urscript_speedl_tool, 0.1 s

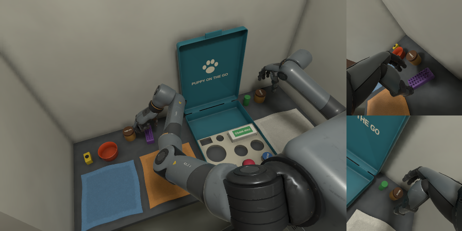R 390 752 806, 0 100 -1, -31 1 95, 80, tips 17 -2 124, 28 94 125, 6 95 125, -17 95 121. L -195 825 638, 2 100 -1, 97 -1 26, 59, tips 17 -9 124, 27 -85 124, 6 -84 124, -13 -41 66. Base. Camera 930, -7 76 64, 100 9 0

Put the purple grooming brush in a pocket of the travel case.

speedl(in_tool([0.000, 0.000, 0.000, 0.00, 0.00, 0.00]), a=5) # right
rq_move(43) # right
set_thumb([0.000, 0.000, 0.000]) # right
set_index([0.000, 0.000, 0.000]) # right
set_middle([0.000, 0.000, 0.000]) # right
set_ring([0.000, 0.000, 0.000]) # right
speedl(in_tool([0.014, -0.005, 0.053, 0.00, 0.00, 0.00]), a=5) # left
rq_move(96) # left
set_thumb([0.000, 0.000, 0.000]) # left
set_index([0.000, 0.000, 0.000]) # left
set_middle([0.000, 0.000, 0.000]) # left
set_ring([0.000, 0.000, 0.000]) # left
set_base([0.000, 0.000, 0.00])
